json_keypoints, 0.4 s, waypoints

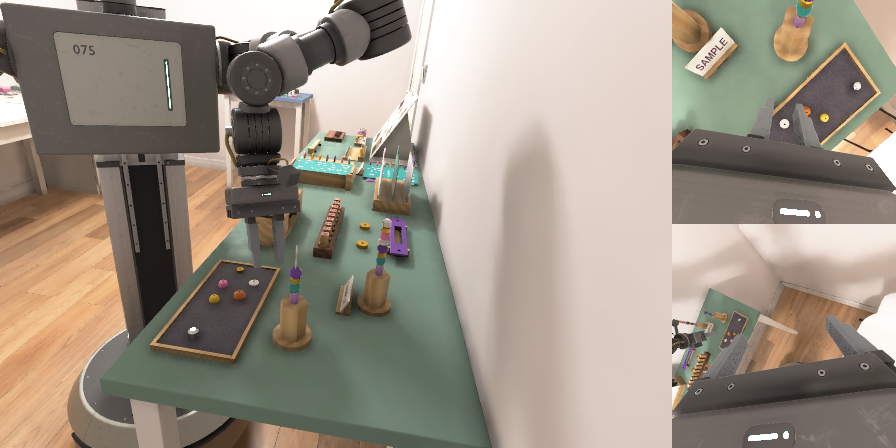R 415 -339 339, 63 29 -72, 14 -95 -27, 110. L 506 198 79, 35 2 -94, 6 -100 0, 27. Base. Camera 1043 57 407, -82 39 -42, 39 91 9
{"right": {"points": [339.9, -373.9, 425.5, 406.7, -276.6, 357.0, 424.3, -400.5, 321.6]}, "left": {"points": [463.4, 195.8, 190.9, 506.9, 174.4, 78.6, 504.2, 221.8, 78.6]}, "base": [0.0, 0.0, 0.000]}

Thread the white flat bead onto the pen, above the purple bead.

{"right": {"points": [339.3, -373.5, 425.8, 406.2, -276.3, 357.2, 423.8, -400.1, 322.0]}, "left": {"points": [425.8, 173.4, 159.1, 471.3, 160.3, 46.3, 460.4, 206.5, 46.6]}, "base": [-0.1, 0.0, 0.000]}
